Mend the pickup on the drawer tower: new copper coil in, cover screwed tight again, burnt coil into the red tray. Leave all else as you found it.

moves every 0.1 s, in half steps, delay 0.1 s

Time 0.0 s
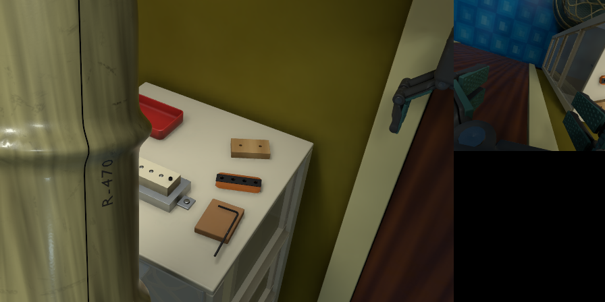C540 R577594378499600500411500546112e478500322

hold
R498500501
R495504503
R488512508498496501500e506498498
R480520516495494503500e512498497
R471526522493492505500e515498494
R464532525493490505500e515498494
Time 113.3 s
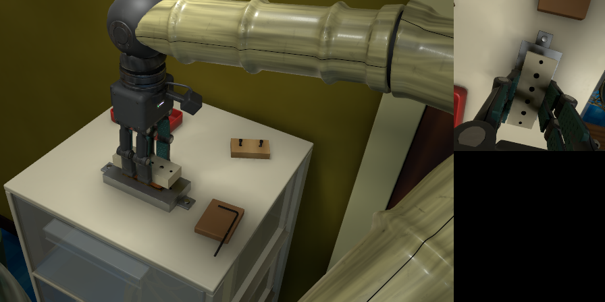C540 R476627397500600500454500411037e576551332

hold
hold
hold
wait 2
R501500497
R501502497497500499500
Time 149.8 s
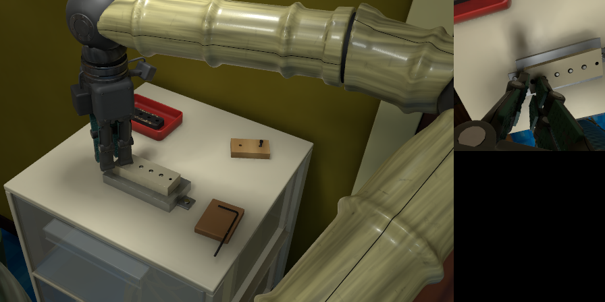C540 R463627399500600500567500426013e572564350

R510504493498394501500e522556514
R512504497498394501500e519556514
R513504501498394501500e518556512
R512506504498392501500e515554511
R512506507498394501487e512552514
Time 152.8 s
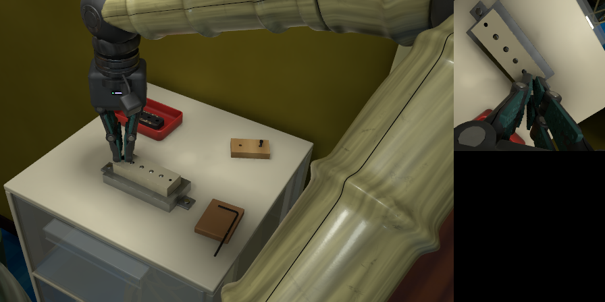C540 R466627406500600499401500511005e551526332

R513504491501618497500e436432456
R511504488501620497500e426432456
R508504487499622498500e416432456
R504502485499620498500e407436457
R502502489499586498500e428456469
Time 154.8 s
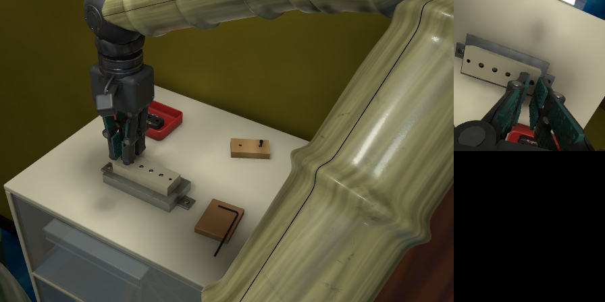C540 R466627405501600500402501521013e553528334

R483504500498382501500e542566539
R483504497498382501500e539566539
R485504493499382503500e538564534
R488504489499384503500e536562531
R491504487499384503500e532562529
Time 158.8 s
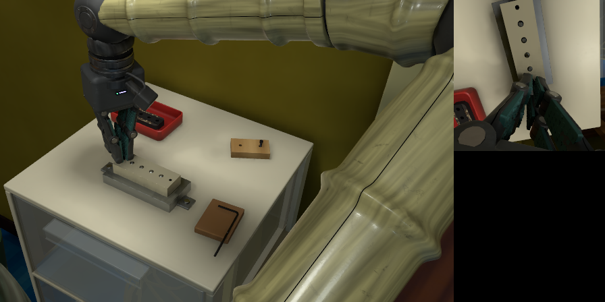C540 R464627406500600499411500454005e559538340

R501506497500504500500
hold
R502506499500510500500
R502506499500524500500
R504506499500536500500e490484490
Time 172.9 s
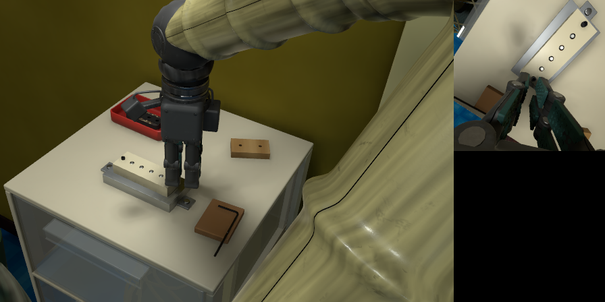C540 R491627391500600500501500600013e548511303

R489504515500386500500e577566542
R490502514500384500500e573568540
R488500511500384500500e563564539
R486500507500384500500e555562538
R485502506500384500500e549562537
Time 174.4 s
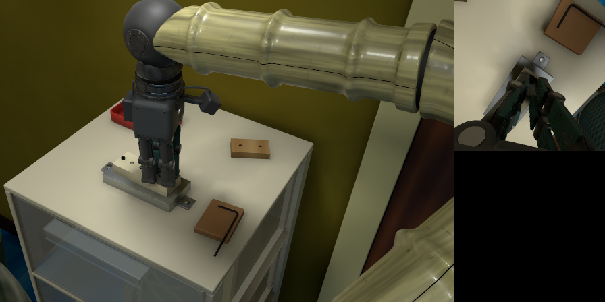C540 R482627391500600500504500400013e584557327

R504502488498392501500e524548510
R507500488498392501500e521548510
R509502492500394500500e520550508
R510502493500394500500e520548508
R511502495500394500500e518550509
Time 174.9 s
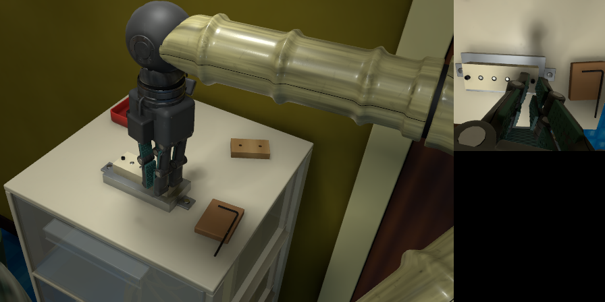C540 R484627388500600501586500450013e590570329

R512502497500394500500e517548508
R513502498500394500500e515548507
R511504502500400500487e511544509
R508504504499432498500e507532510
R502504503497472499500e502514506
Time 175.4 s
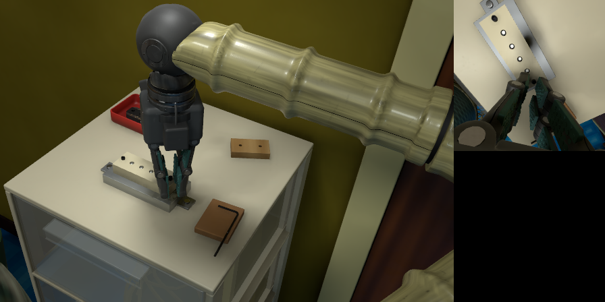C540 R488627388500600501592499539007e594582331

hold
R494504499500502500500
R492502498500534500500
R486502497500574500500e492470496
R483502497500598500500e487460495
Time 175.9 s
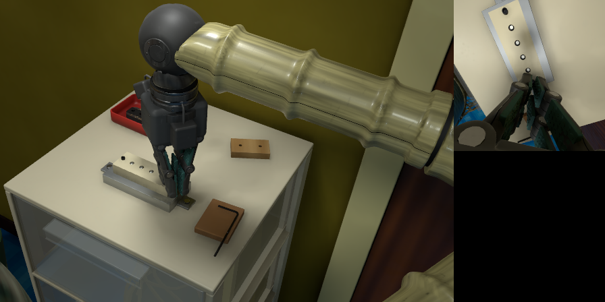C540 R488627388500600500596500529006e593579331

R483502500498606501500e485454493
R482502502498608501500e484452494
R485502506500608500500e481452494
R486502507500610500500e479452495
R488502511500608500500e478452493
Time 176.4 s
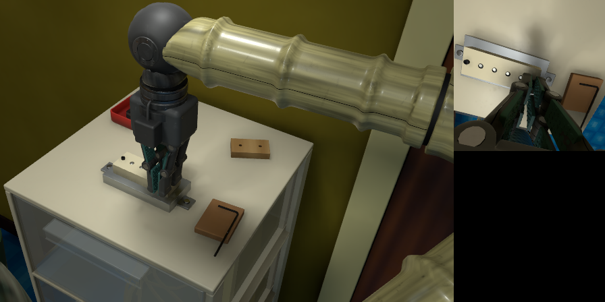C540 R484627388500600500578500438006e588566329

R491502511500608500500e477450491
R493502512500610500500e476452490
R497502514500614500500e475450488
R499502513500614500500e474450486
R503502512500614500500e474448484
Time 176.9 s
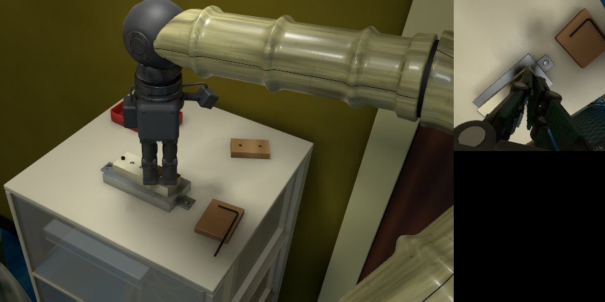C540 R482627392500600500489500401006e582553326

R505502511500616500500e474448479
R508502509500618500500e471446476
R512502507500620500500e470446474
R512502504500620500500e468442471
R514502500497620499500e464442469
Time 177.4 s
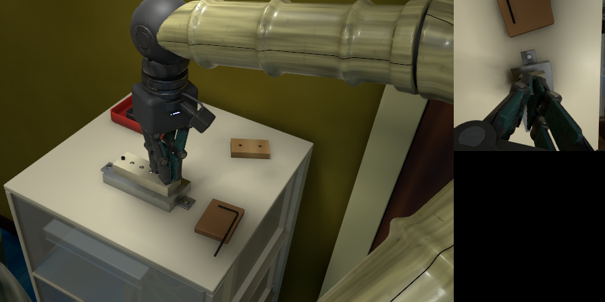C540 R485627395500600501407500462006e574539320

R515502497497620499500e460442467
R513502494499620498500e456440464
R512502489500620500500e451438463
R511502488500620500500e444434464
R507502485499620498500e435432465
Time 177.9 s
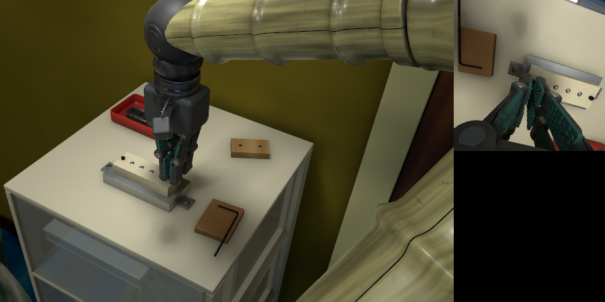C540 R489627394500600501423499564006e563524311

R504502485499620498500e425432464
R500502483500618500500e418434462
R498502487500586500500e436452474
R498502494500538500500
hold
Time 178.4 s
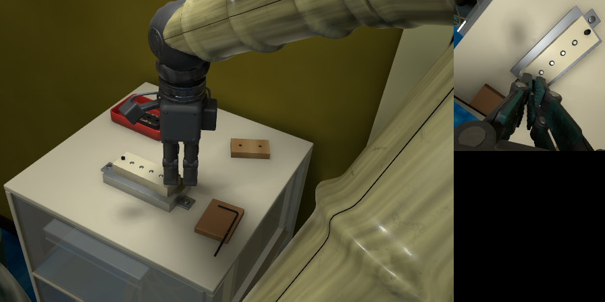C540 R490627391500600500504500600006e548511303

R497502499
R497500499500502500510
R497500499500500500507
hold
R498500504500466500500
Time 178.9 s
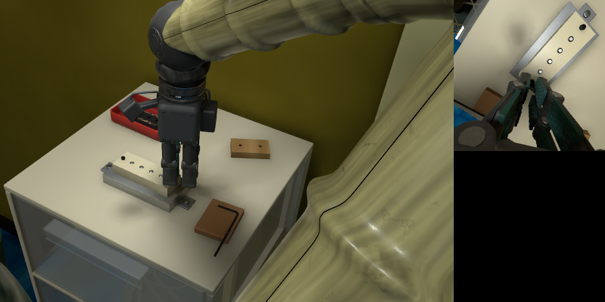C540 R490627391500600500505500600013e547510303

R498500511500420500500e561546526
R497500514500390500500e578564536
R495502513500384500500e573568540
R489500512500384500500e563566539
R485500510500382500500e553564539
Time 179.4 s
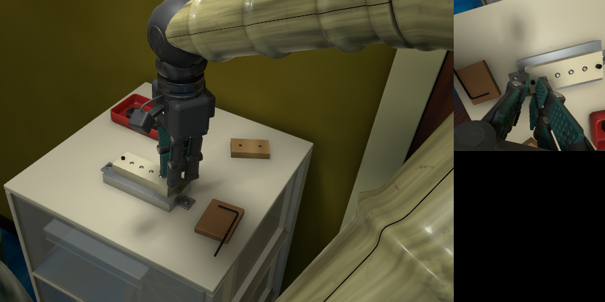C540 R489627394500600500431500572013e564525312

R486502507500382500500e548560538
R485502503500382500500e542558537
R483502500500384500500e537558533
R485502496498384501500e533556531
R485502493498382501500e532556529
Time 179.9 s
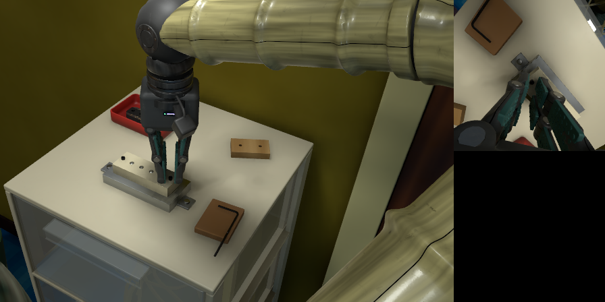C540 R485627395500600500404500472013e575541321

R488502489500382500500e530554526
R489502488500386500500e527552522
R491502487500388500500e526552521
R494502487500388500500e527550518
R498502487498386501500e526550516
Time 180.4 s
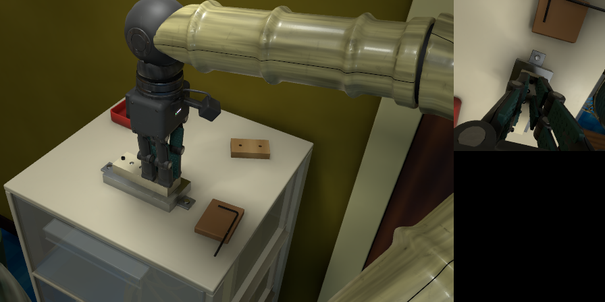C540 R482627392500600501479501402013e583555327

R503502486498390501500e523550513
R504502488500392500500e524550510
R505502487500394500500e521550510
R508502490498394501500e520550508
R512502492498394501500e519548506
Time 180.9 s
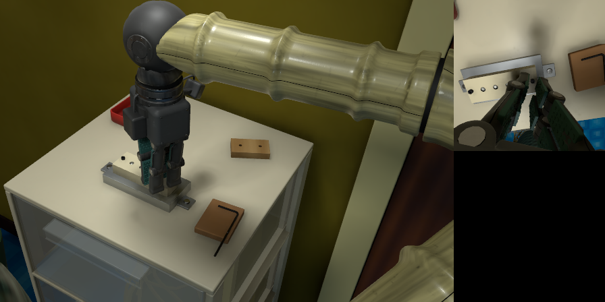C540 R483627388500600501572500431013e589568329

R511502495500394500500e517546508
R512504497500394500500e516548509
R512504499500394500500e516548509
R513504501498398501487e511544509
R508504504498424501500e507536510
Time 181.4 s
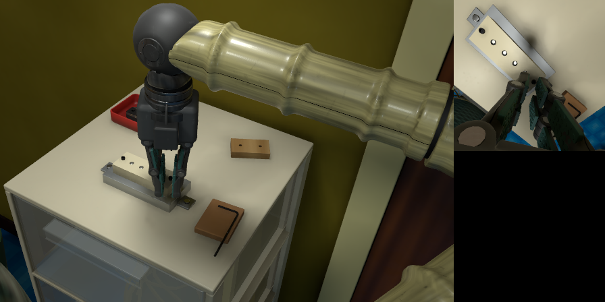C540 R487627387500600501598500522013e593580331

R502504503500464500500
hold
hold
R492504498497528499500
R488504496497568499500e492472498
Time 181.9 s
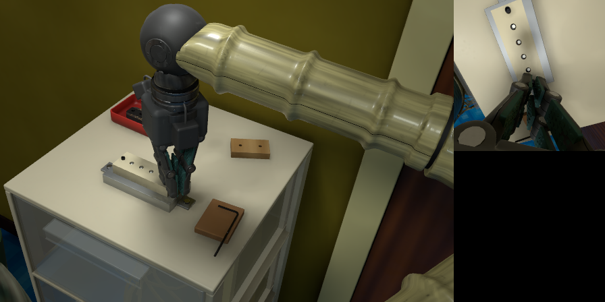C540 R488627388500600501590500543006e593581331

R483504497500594500500e489464495
R483504500500604500500e485458496
R482504502498608501500e482454495
R485504506498610501500e481452494
R486504507500610500500e479452495
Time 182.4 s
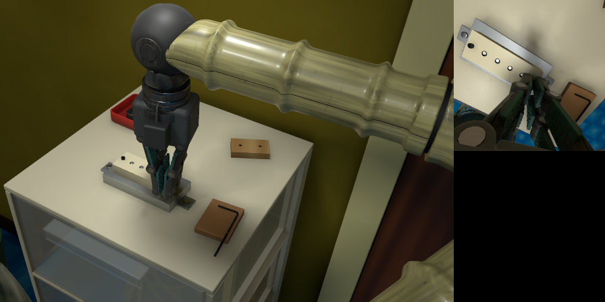C540 R485627388500600500591500458006e590570330

R488504511500610500500e479452495
R491504511500608500500e478452493
R493504512500610500500e477452491
R496504512500614500500e476452490
R499504513500614500500e477452487
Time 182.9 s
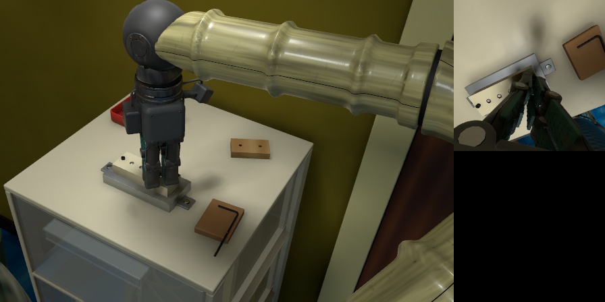C540 R482627391500600500514500401006e584557328

R502504513500614500500e474450484
R505504511500616500500e474448479
R510504510500620500500e473446478
R510504508500620500500e473446475
R512504504500620500500e469446473
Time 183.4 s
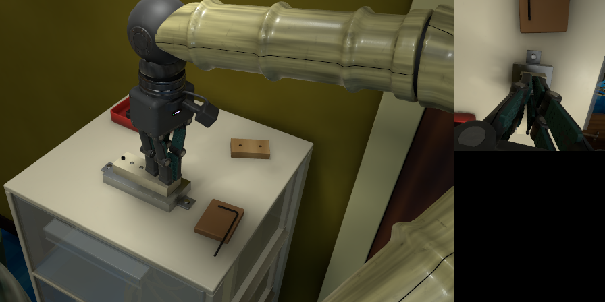C540 R484627394500600500421500439006e577544322

R513504501500620500500e467444469
R515504497500620500500e465442466
R514504495500622500500e459440465
R513504491497620499500e454440464
R511504488497620499500e446436464
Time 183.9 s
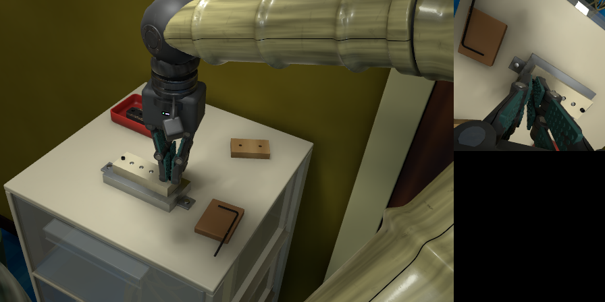C540 R487627395500600501405500532006e570532315

R507502485499620498500e439434464
R504502485499620498500e432432464
R503502483500620500500e422432464
R498502487500594500500e434446470
R497502492500548500500
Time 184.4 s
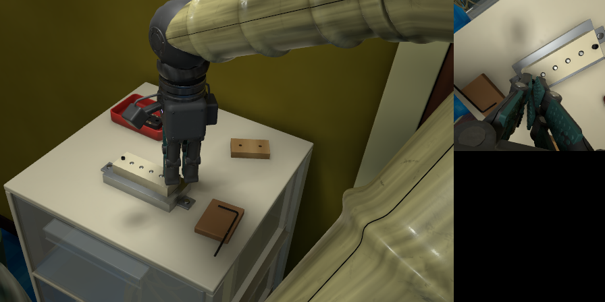C540 R490627391500600500493500600006e550513304

R498502497500514500500
R497502499
hold
R497502499500502500510
R497500499500502500507
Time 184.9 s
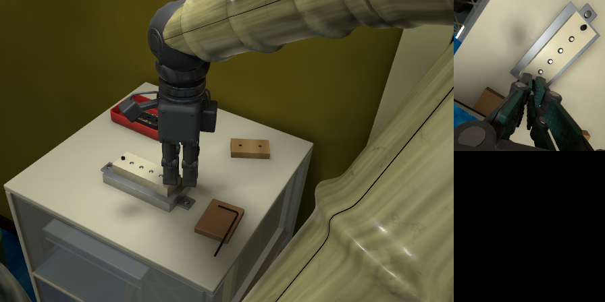C540 R490627391500600500505500600006e549512304

R497500502500476500500
R497500509500428500500e555542523
R497502514500394500500e577562535
R496502515500384500500e572568538
R489502512500384500500e560564539
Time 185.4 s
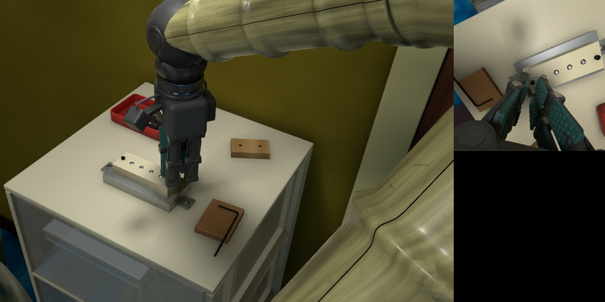C540 R489627393500600500451500587013e558519308

R485502510500384500500e553562539
R486502507500382500500e548560538
R486502505500384500500e541560535
R486502500500382500500e537558533
R485502496500382500500e533554531
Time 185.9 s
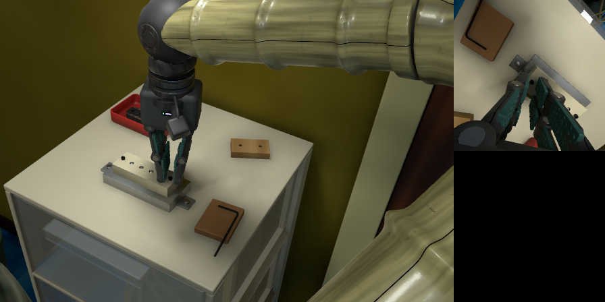C540 R486627395500600500401500486013e574539319

R485502493500384500500e530554530
R486502490500384500500e528554527
R489502491500384500500e527554525
R492502488500386500500e525552522
R495502486500388500500e524550517
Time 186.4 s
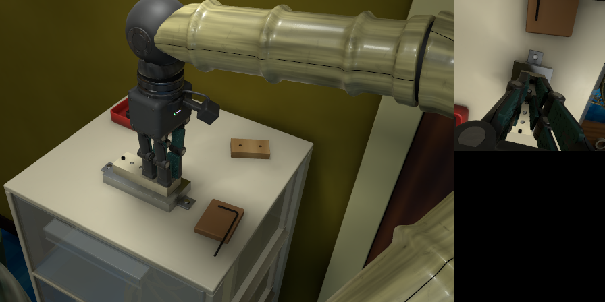C540 R483627393500600501456501410013e580550325

R497502485500388500500e525550515
R501502484498388501500e523550513
R503502486498390501500e522550511
R505504489500394500500e521548510
R508504490500394500500e520548508
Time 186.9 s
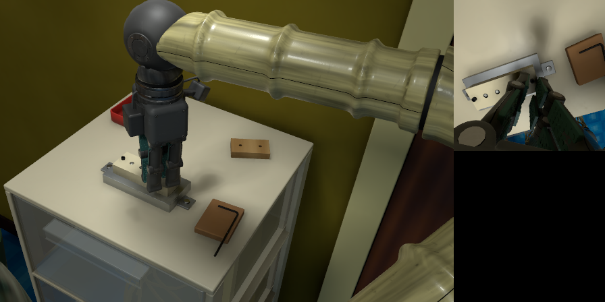C540 R483627389500600501562500422013e588566329

R510502490498394501500e520552508
R513504494498392501500e519550506
R512504497500394500500e515544507
R511504498500396500500e513544508
R510506500497396499500e513550513
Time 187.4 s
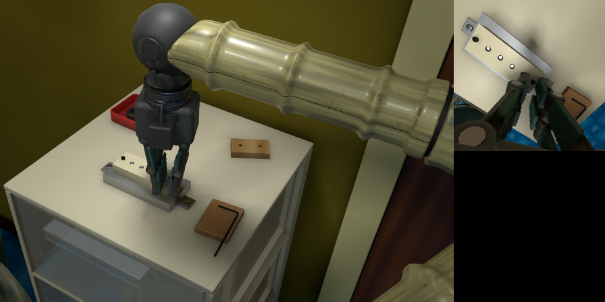C540 R486627387500600501600500508013e593578331

R509506503497416499487e510540510
R505506504500456500500
hold
hold
R494504499497520499500
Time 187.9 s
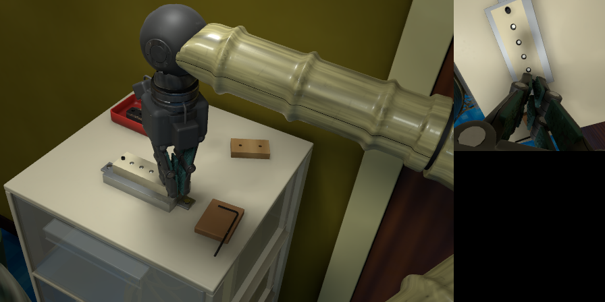C540 R488627388500600501589499545006e594583332

R489504498497560499500e493476500
R484506499500592500500e489466498
R483506500500604500500e487458495
R482504502498608501500e484454494
R485504506498610501500e482454495
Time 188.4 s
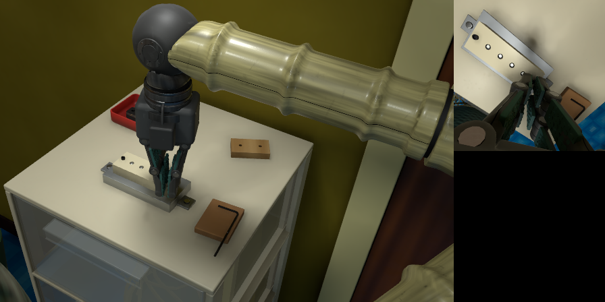C540 R485627388500600500596500472006e591574330

R486506507500610500500e481452496
R487504509500610500500e479452495
R491504511500610500500e478452493
R492504513500610500500e477452491
R495504513500612500500e478452489
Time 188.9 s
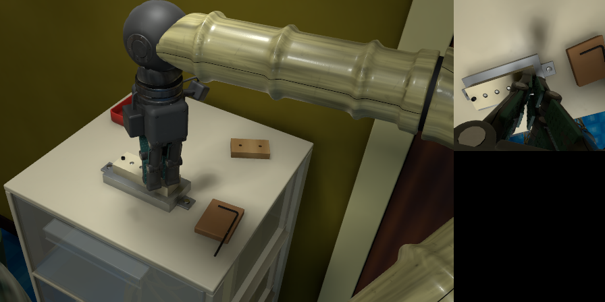C540 R482627390500600500528500404006e586561329

R497504514500614500500e477450487
R502504513500614500500e475450485
R506504513500616500500e476450483
R508504512500618500500e475450478
R511504509500620500500e473446475
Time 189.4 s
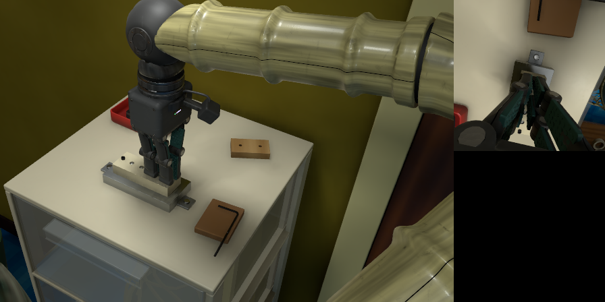C540 R483627394500600500431500428006e579548324

R513504505500620500500e472446473
R514504503500622500500e468444471
R514504500499620498500e464442469
R514504495499622498500e460440467
R513504491500620500500e456440464
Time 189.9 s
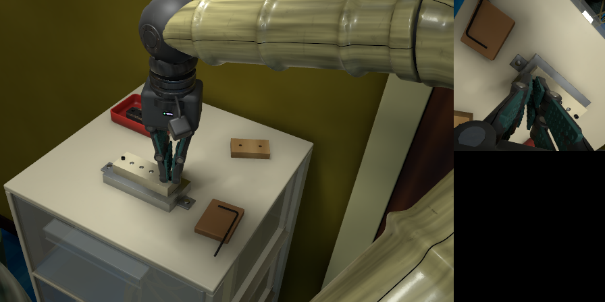C540 R487627395500600500404500527005e571534316

R512504489500622500500e451436463
R508504487497620499500e442434465
R507504485499620498500e435432465
R503504483499622498500e425432464
R500504486499604498500e429442471
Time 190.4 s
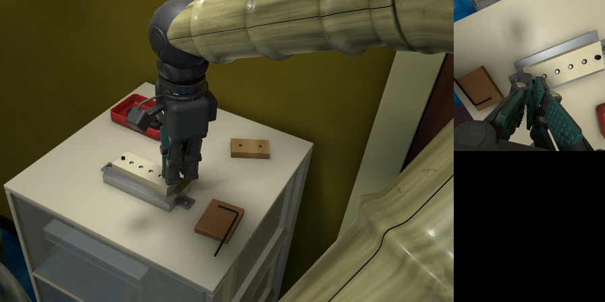C540 R490627392500600500480500598005e556517306

R499504491500558500500e455466484
R498504497500520500500e482486495
hold
hold
R497502499500502500510
